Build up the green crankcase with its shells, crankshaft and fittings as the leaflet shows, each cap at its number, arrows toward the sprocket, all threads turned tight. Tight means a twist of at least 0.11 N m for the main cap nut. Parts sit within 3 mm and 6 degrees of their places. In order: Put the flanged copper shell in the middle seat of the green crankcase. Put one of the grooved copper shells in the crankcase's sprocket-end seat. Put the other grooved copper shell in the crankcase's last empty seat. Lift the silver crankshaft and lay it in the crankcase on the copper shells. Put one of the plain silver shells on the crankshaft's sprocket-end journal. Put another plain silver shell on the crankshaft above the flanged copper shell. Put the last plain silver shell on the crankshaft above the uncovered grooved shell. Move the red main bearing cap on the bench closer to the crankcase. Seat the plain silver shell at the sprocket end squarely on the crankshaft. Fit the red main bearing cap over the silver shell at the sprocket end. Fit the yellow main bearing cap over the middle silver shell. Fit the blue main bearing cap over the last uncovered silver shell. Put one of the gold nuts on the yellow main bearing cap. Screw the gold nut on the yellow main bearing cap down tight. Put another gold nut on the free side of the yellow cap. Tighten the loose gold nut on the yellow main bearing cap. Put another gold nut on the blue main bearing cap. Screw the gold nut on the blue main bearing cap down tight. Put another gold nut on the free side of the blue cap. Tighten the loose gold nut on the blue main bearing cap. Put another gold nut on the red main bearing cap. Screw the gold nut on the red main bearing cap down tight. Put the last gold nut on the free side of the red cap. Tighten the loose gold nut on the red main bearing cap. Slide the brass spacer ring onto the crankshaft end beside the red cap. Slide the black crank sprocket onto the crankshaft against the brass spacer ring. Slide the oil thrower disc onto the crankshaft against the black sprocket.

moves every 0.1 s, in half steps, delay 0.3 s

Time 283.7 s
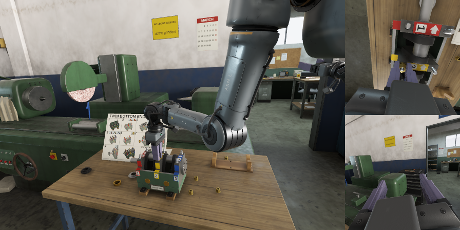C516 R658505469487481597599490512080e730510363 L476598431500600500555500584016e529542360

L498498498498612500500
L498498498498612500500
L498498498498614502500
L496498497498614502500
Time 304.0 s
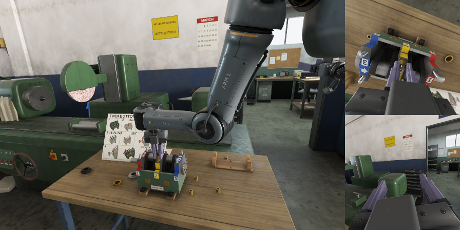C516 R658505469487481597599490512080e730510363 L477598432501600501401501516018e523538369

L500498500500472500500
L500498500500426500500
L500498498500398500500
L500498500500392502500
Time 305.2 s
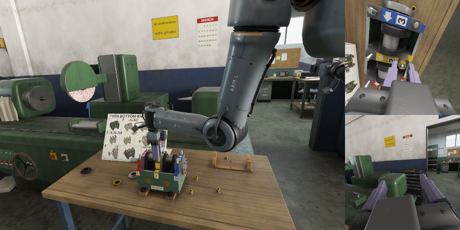C516 R658505469487481597599490512080e730509363 L476597431500600500500500400025e531541361

hold
hold
hold
hold
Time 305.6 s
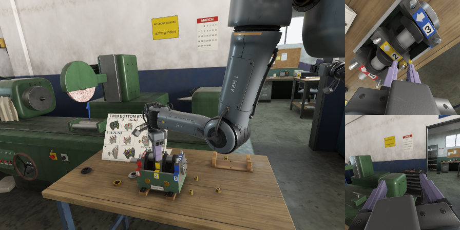C516 R658505469487481597599490512080e730509363 L476598431500600499536500407025e531542360

hold
L498500500
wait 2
L500500500500500500475
hold
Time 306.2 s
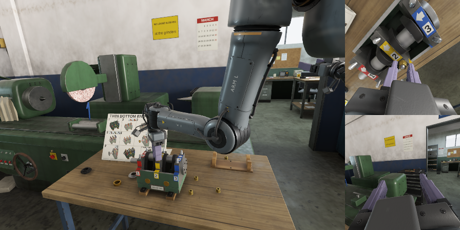C516 R658505469487481597599490512080e730509363 L476598431499600499536500407025e531542360

hold
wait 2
L500498500
hold
L500498500500524500500
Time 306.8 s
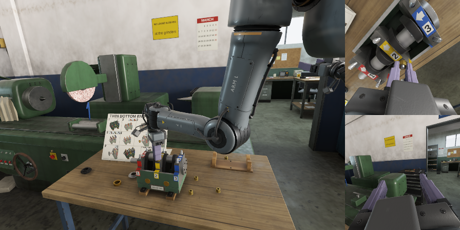C516 R658505469487481597599490512080e730509363 L476598430499600499536500407017e531542360

L500498500500562498500
L502498500500584498500
L502498500500590498500
L500500498498570500500
L500500498498532500500
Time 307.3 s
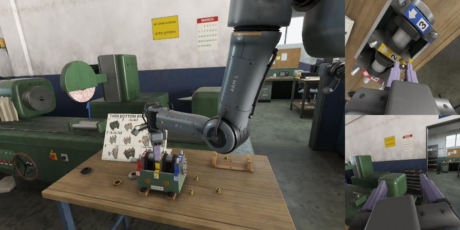C516 R658505469487481597599490512080e730510363 L476598431500600500515500401016e530542361

hold
L501500496500502500500
hold
L500500498500500500500
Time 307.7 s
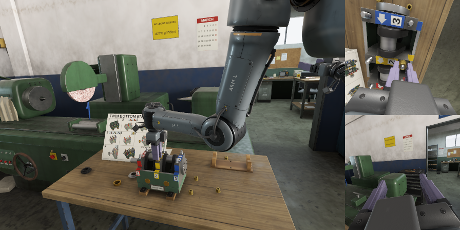C516 R658505469487481597599490512080e730509363 L476598431500600500468500405019e529541363

hold
hold
hold
hold
L500500500
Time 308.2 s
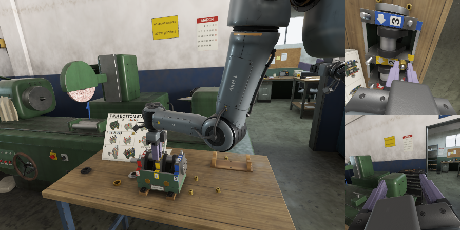C516 R658505469487481597599490512080e730509363 L476598431499600500467500405018e529541362

hold
hold
hold
L500500500500500500510
L500500500500500500509
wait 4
L500494500
L500474498
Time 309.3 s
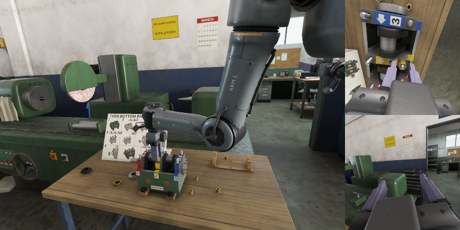C516 R658505469487481597599490512080e730509363 L476598431499600500467500405027e529541363

L502456498498494500500
L511452508498478498500
L522458515500460498500
L531472522500440500500
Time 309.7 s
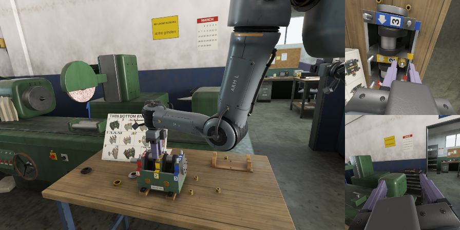C516 R658505469487481597599490512080e730509363 L476592431499600500469500405027e532541365

L537486527500426502500
L539496529500422500500
L535504527500430500500
L526514518500450500500
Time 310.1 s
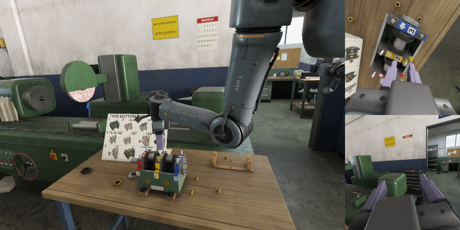C516 R658505469487481597599490512080e730510363 L481586434500600500504500400027e536541367

L515518510500470500500
L505512505
hold
L500500500
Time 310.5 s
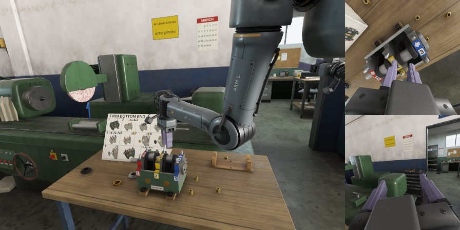C516 R658505469487481597599490512080e730510363 L488587439500600500548500412027e535541364

hold
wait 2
B500501495
B500503484
B500507469
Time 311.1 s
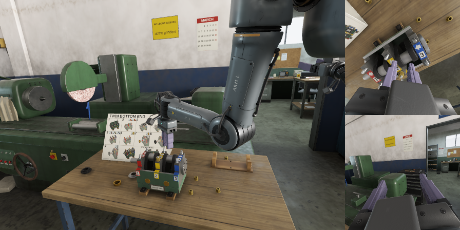C516 R658505469487481597599490512080e730509363 L488588440500600500550500414027e535541364

B500510456
B500512445
B501513437
B501514431
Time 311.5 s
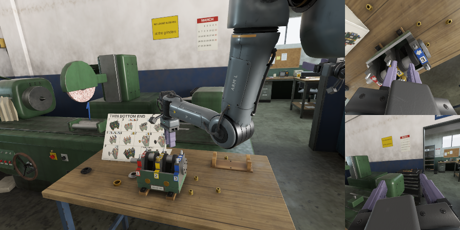C516 R663505467491481598599490507080e730509357 L492588445500600500546500411027e535541367

B501515429
B500515430
B500514434
B500512441
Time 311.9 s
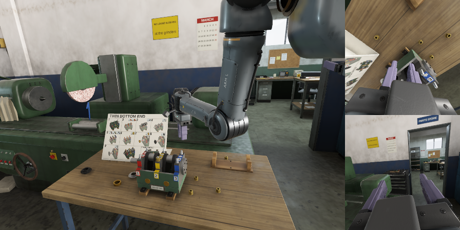C516 R682505453510481598599490488080e726509333 L510588465500600500528500404027e537541380

B501510451
B501508463
B500505476
hold
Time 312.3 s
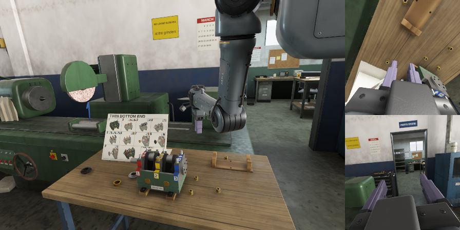C516 R699505434531481593594490467080e715509304 L534588483500600499506499400027e543541396

L500500498
hold
hold
hold
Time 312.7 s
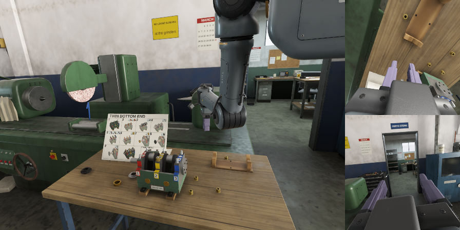C516 R703505428537481591592490461080e713509300 L541588487500600499500499400027e544541398

L510510501500486500505
L520522503500468500500
L532536504500450500500
L542546505500438500500
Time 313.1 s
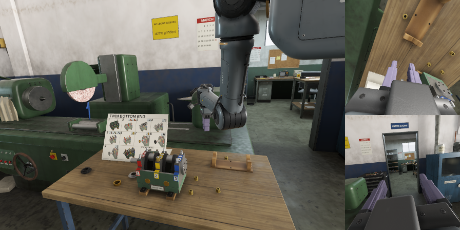C516 R703505428537481591592490461080e713509300 L541588487500600500501500400027e544541398

L548550504502432500500
L548550504502428500500
L548552504500426500500
L547550508502428500500
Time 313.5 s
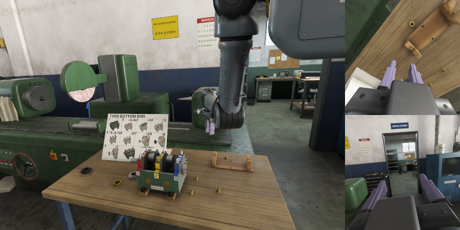C516 R703505428537481591592490461080e713510300 L549597488500600499542499409032e542541398

L547552508502428500500
L548554506502428500500
L548556504502430500500
L544556504500434500500
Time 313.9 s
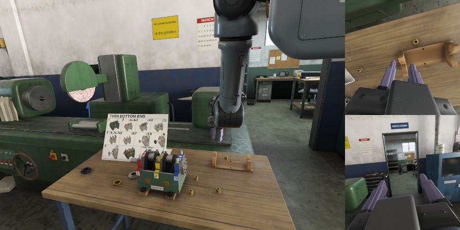C516 R703505428537481591592490461080e713510300 L560609489500600500584500445032e546540402

L532548504500450500500
L520536503502470500500
L508520501502486500500
hold
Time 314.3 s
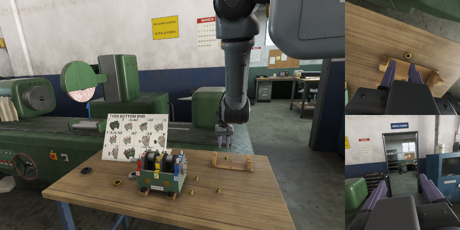C516 R703505428537481591592490461080e713510300 L570621490500600499600500494032e555538408

hold
hold
L502506498500490500500
L504512499500478500500
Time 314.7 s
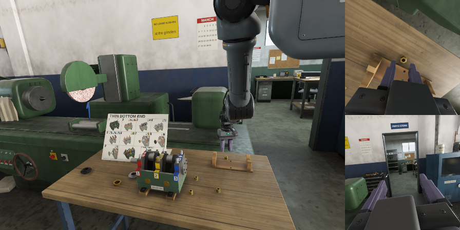C516 R703505428537481591592490461080e713510300 L572625490500600500600500504032e556537409

L504522501500476500500
L500532500500480500500
L500536500500488500500
L500536500
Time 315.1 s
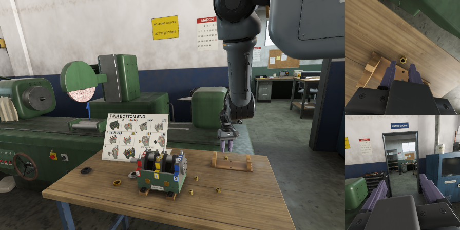C516 R703505428537481591592490461080e713509300 L572626490500600500599500512032e557536409

L500532502
L500526500
L500514498
hold
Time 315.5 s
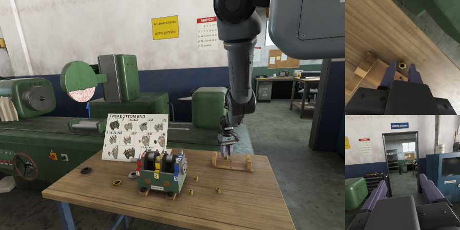C516 R703505428537481591592490461080e713510300 L572635490500600500598500522032e559533416

hold
L500500500500500500468
hold
hold
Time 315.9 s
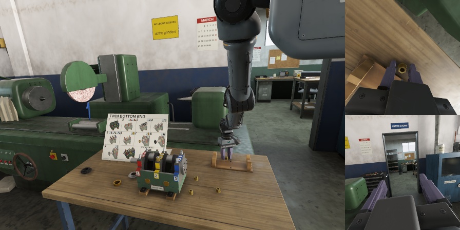C516 R703505428537481591592490461080e713510300 L572637490500600500598500522032e559532417

hold
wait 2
L500496502
L500484502
L500466498
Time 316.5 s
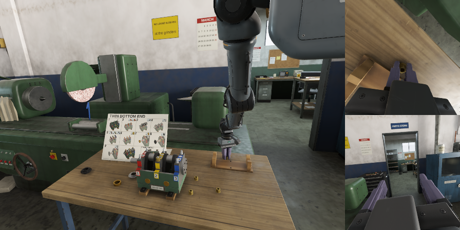C516 R703505428537481591592490461080e713509300 L573637490500600500598500522017e559532417

L504448488500498500500
L505436478500496500500
L509432463500494500500
L515436447500492500500
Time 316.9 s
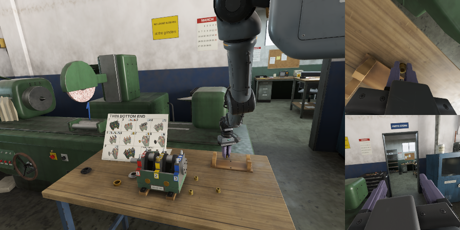C516 R703505428537481591592490461080e713509300 L572633490500600500598500522016e559534414

L516448442498490500500
L515460447498490500500
L509482465
L505502478498496500500
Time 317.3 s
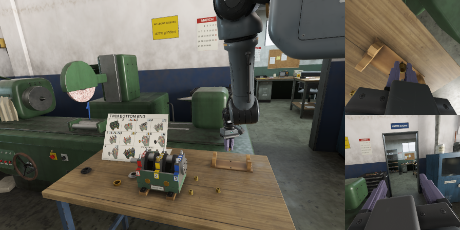C516 R703505428537481591592490461080e713509300 L575617481500600501596500527016e556541396

hold
hold
hold
L500500500
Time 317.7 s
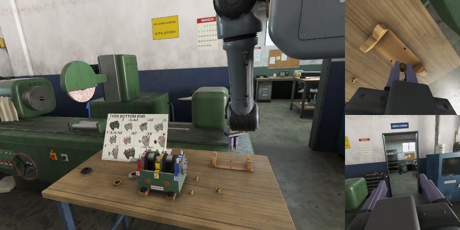C516 R703505428537481591592490461080e713509300 L576614474500600500595500531016e554542392

hold
B498506503
B495516508
B492527514
B488537519
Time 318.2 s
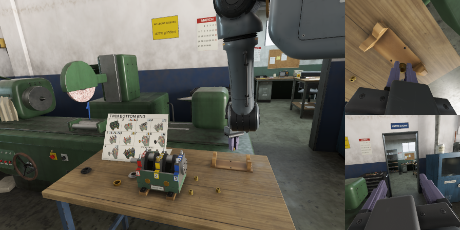C516 R703505428537481591592490461080e713509300 L577614474501600500595500531016e554542392

B485546524
B483553527
B481558529
B480560531
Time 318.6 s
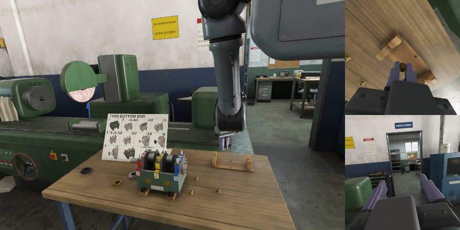C516 R689504435533481592593490465080e703509307 L561614476501600500594500535016e541542393

B480560531
B481559530
B482556529
B483550526
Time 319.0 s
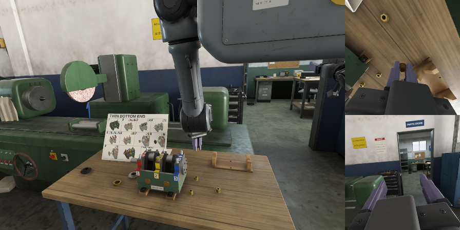C516 R654505449525481595596490473080e679510323 L522614479501600500590500543016e510542394

B486543522
B489534518
B492524512
B496513507
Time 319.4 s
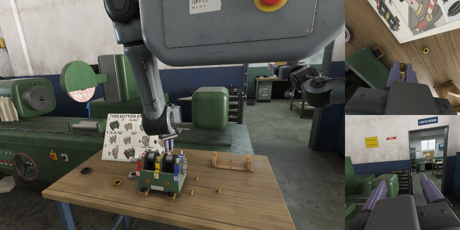C516 R618505460516481597598490482080e655510337 L484614478501600500586500551016e480542393

hold
hold
hold
hold
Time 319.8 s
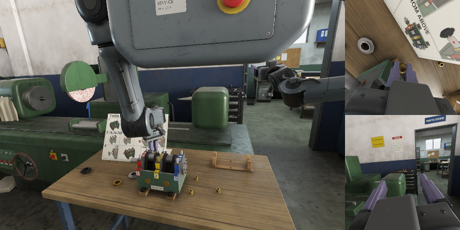C516 R601505464512481597598491486080e643510343 L466614476501600500584500555016e466542391

hold
hold
hold
L503484492500498500500
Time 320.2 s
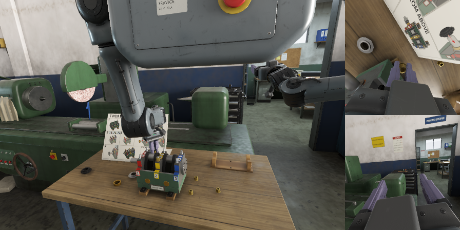C516 R602505464512481597598490486080e643509343 L467614476501600500584500555016e466542391

L510466483500496500500
L521452464500494500500
L529444449500492500500
L534442440500490500500
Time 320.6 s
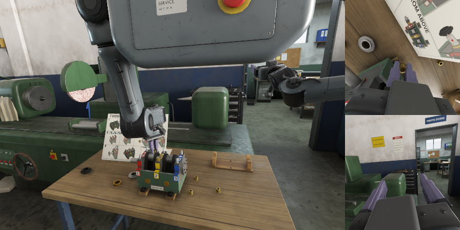C516 R601505464512481597599490486080e643509343 L468612475501600500583499556016e466542390

L539442436498488500500
L539446434498488500500
L537452436498488500500
L529468447498490500500
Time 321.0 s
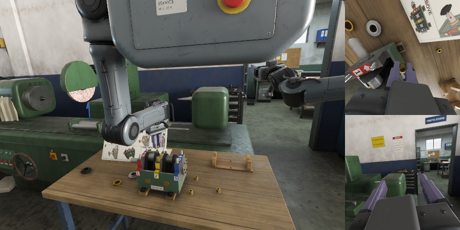C516 R601505464512481597599490486080e643509343 L474599464500600501579499561016e454543382

L521486462498494500500
L513508481
L505520495500498500500
L500514500
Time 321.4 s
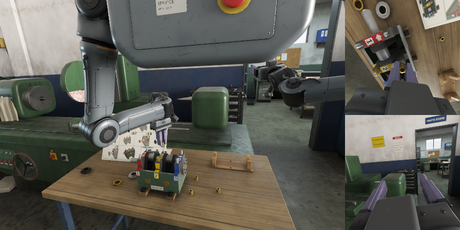C516 R601505464512481597599490486080e643509343 L482590450500600500574500568016e438541379

L500504500
hold
hold
hold
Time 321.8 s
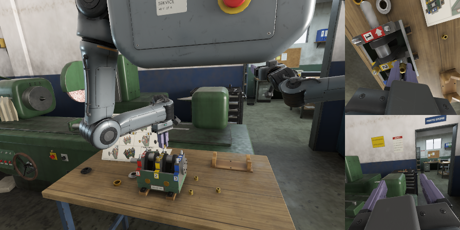C516 R601505464512481597599490486080e643509343 L482593450500600500573500568016e440542378

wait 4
L500502500
L500506498
L501508496
L500508498
L500508500
L500510500
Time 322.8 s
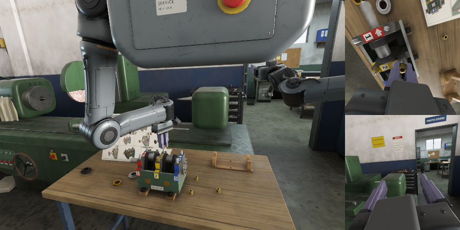C516 R601505464512481597599490486080e643509343 L482594450500600500573500568016e440542377

L500510500
L500508500
L500508502
L500510500
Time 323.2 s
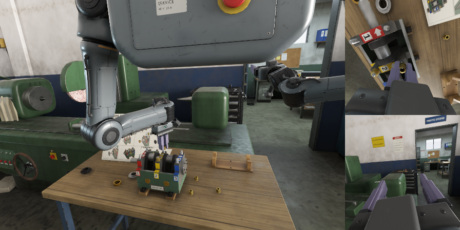C516 R601505464512481597599490486080e643509343 L482596449500600500573500568016e442542376

L502506500
hold
hold
L502502502500550500500
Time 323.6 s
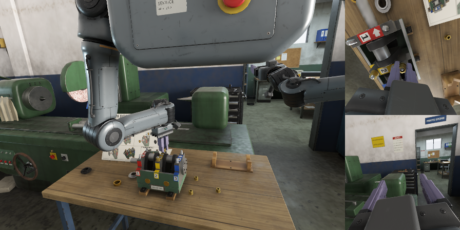C516 R601505464512481597599490486080e643509343 L482598449500600500573500568016e444543375

L502502502500600500500
L502502500500616500500
L502502500498616500500
L502502500498616500500
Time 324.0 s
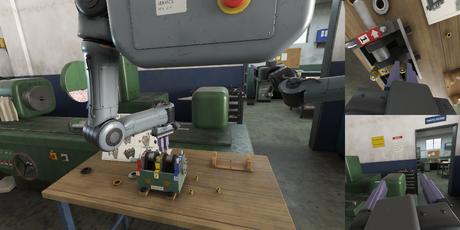C516 R601505464512481597599490486080e643509343 L482598449500600500588500547016e445543372

L502502500500616500500
L502502500500618500500
L500502500498618500500
L500502500498616500500
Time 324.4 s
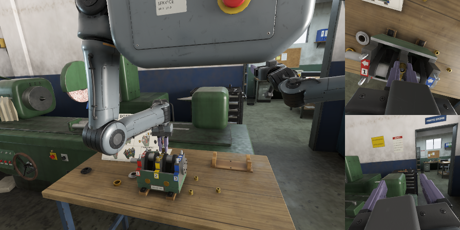C516 R601505464512481597599490486080e643509343 L482598449500600500596500473016e447543368

L500502500500616500500
L500502500500618500500
L500502502498618502500
L500502502498616500500
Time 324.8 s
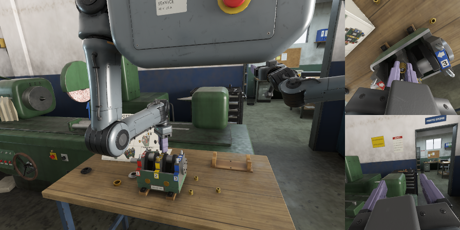C516 R601505464512481597599490486080e643509343 L482598449500600500529500404016e452543363

L500502502500616500500
L500502502500616500500e512500502
L500502502500618500500
L500502502500618500500
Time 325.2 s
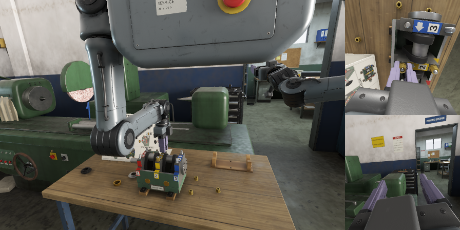C516 R601505464512481597598490486080e643509343 L482598449500600500444500417016e456543363

L500504502500616500500
L500504502500616500500
L500504502498608500500
L502502502500568500500
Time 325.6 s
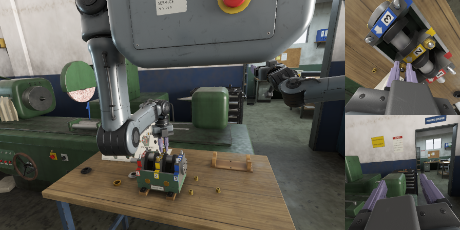C516 R601505464512481597599490486080e643509343 L482598449500600500400500491016e460543364

L502502502500524500500
hold
hold
L502500500
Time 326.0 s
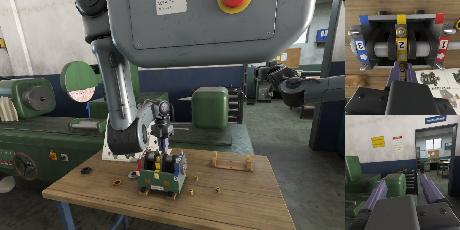C516 R601505464512481597599490486080e643509343 L482598449500600500413500550016e463543365

hold
hold
hold
L500500500
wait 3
L502500500500500500510
L502500502500500500509
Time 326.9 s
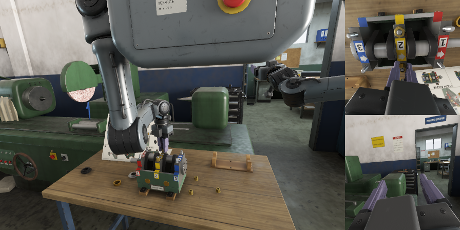C516 R601505464512481597599490486080e643509343 L482598449500600500414500552016e464543365

L502502502
hold
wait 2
L500498500500490500500
L500496500500448500500
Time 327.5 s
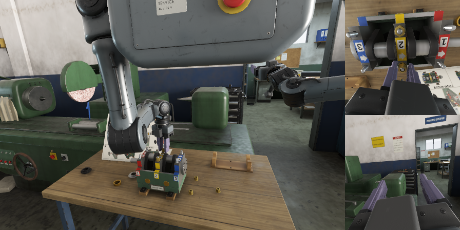C516 R601505464512481597598490486080e643509343 L483598449500600500414500552025e464543366

L500496500500406500500
L500498500500390500500
L500500500502388500500
L500500500502386500500
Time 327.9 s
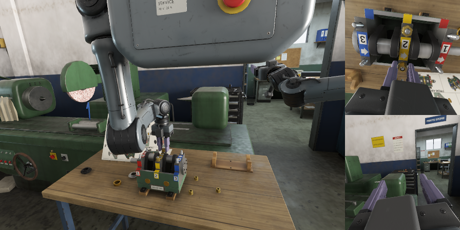C516 R601505464512481597599490486080e643509343 L483598449500600500401500516025e462543365

L500500500500386500500
L500500500500388500500
L502500500500388500500
L500500500500388500500
